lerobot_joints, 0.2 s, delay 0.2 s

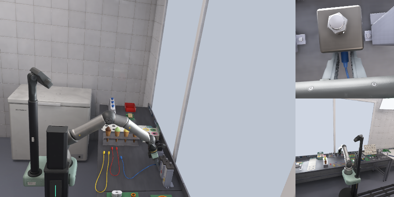R joints 90 49 0 75 -1 35 1, 45 -712 54, 0 -37 -93, -100 0 0, 21. Torso joints 479. Base. Camera -1538 -220 1188, 92 -20 -35, -16 -98 13
{"j1.pos": 89.9, "j2.pos": 48.8, "j3.pos": 0.5, "j4.pos": 75.0, "j5.pos": -0.7, "j6.pos": 34.7, "j7.pos": 0.9, "grip.pos": 19, "t1.pos": 478.5, "forward.pos": 0.0, "left.pos": 0.0, "turn_left.pos": 0.0}

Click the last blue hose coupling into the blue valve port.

{"j1.pos": 90.0, "j2.pos": 47.7, "j3.pos": 0.5, "j4.pos": 76.1, "j5.pos": -0.7, "j6.pos": 34.7, "j7.pos": 0.9, "grip.pos": 29, "t1.pos": 478.6, "forward.pos": -0.2, "left.pos": 0.0, "turn_left.pos": 0.0}
